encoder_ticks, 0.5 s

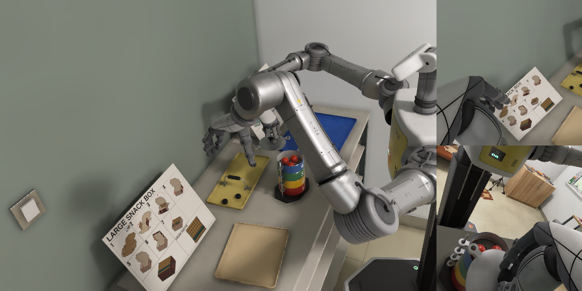R joints 82 67 -68 101 135 -84 -77, 557 -215 1047, 0 0 -100, -62 79 0, 15, tips 16 34 134, 26 65 135, 6 66 135, -11 46 60. L joints 95 76 -37 90 102 -99 15, 603 350 1392, 0 -1 -100, -87 50 0, 104, tips 9 10 133, 25 -112 135, 6 -113 135, -11 -113 131. Torso joints 701. Base. Camera 428 1164 1995, 21 -80 -56, -98 -15 -15
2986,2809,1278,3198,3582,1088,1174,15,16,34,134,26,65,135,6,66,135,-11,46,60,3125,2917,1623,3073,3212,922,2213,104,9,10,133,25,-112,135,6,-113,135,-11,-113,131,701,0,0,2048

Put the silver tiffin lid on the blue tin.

3003,2765,1293,3248,3605,989,1067,0,16,50,129,24,56,132,6,59,133,-11,45,61,3123,2918,1623,3075,3212,924,2214,104,9,10,133,25,-112,135,6,-113,135,-11,-113,131,702,0,0,2048
